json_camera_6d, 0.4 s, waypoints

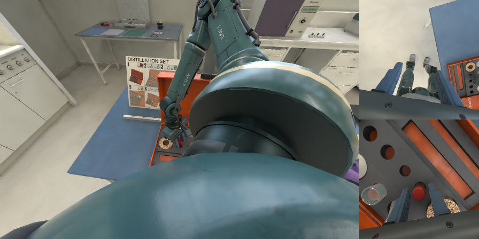R 1 105 576, 17 72 67, -61 61 -51, 34. L -330 67 124, -8 61 79, 58 -62 53, 60. Base. Head -55 50. Camera 571, 0 -64 -77
{"right": {"position": [0.001, 0.105, 0.576], "rotation": [0.776, 0.318, -0.544, -0.607, 0.612, -0.507], "gripper": 0.034}, "left": {"position": [-0.330, 0.067, 0.124], "rotation": [-0.813, -0.498, 0.302, 0.577, -0.620, 0.532], "gripper": 0.060}, "base": [0.000, 0.000, 0.000], "head": [-0.959, 0.872]}

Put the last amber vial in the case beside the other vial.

{"right": {"position": [0.001, 0.093, 0.562], "rotation": [0.775, 0.319, -0.545, -0.608, 0.611, -0.507], "gripper": 0.034}, "left": {"position": [-0.330, 0.067, 0.124], "rotation": [-0.813, -0.498, 0.302, 0.577, -0.620, 0.532], "gripper": 0.060}, "base": [0.000, 0.000, 0.000], "head": [-0.958, 0.872]}
